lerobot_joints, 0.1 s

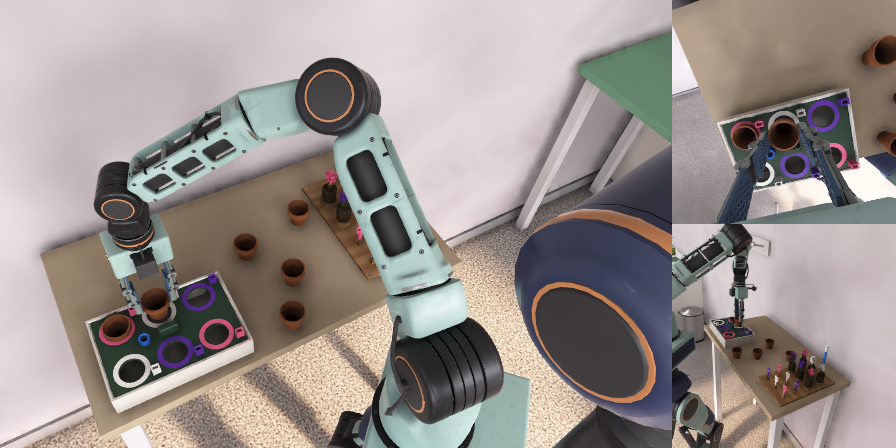R joints -131 -53 -126 99 -51 56 68, 533 -108 109, 0 0 -100, -69 -72 0, 49. Torso joints 388. Base. Camera 117 355 1018, 13 -63 -77, -96 -28 7
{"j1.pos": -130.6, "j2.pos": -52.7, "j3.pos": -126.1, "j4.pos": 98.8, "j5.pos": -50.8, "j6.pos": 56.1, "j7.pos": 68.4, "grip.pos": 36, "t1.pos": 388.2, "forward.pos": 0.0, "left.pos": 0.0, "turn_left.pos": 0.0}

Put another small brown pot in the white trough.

{"j1.pos": -131.2, "j2.pos": -53.8, "j3.pos": -127.2, "j4.pos": 98.9, "j5.pos": -51.9, "j6.pos": 54.9, "j7.pos": 69.1, "grip.pos": 32, "t1.pos": 388.2, "forward.pos": 0.0, "left.pos": 0.0, "turn_left.pos": 0.0}
